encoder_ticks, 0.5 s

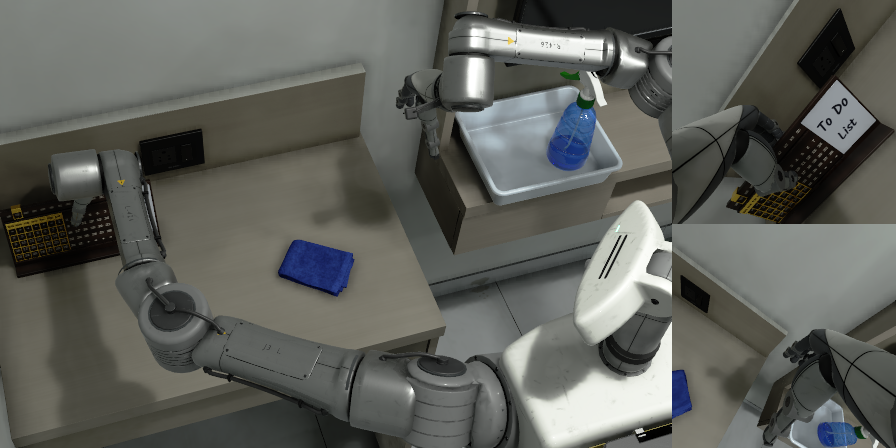R joints 98 33 -64 90 -114 92 -106, 620 59 305, 0 0 -100, 100 0 0, 104, tips 9 -10 133, 25 112 135, 7 113 135, -11 113 131. L joints 56 65 -51 56 76 -52 -11, 763 641 102, -2 21 -98, -99 15 6, 34, tips 14 -25 134, 25 -76 136, 6 -75 135, -11 -76 132. Torso joints 654. Camera -442 616 1613, 55 -22 -80, -31 -95 5
3162,2426,1319,3066,749,3095,845,104,9,-10,133,25,112,135,7,113,135,-11,113,131,2686,2785,1473,2682,2912,1452,1923,34,14,-25,134,25,-76,136,6,-75,135,-11,-76,132,654

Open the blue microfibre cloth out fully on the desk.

3163,2426,1319,3067,749,3096,846,104,9,-10,133,25,112,135,7,113,135,-11,113,131,2714,2843,1528,2746,3013,1350,1816,34,14,-25,134,25,-76,136,6,-75,135,-11,-77,132,654
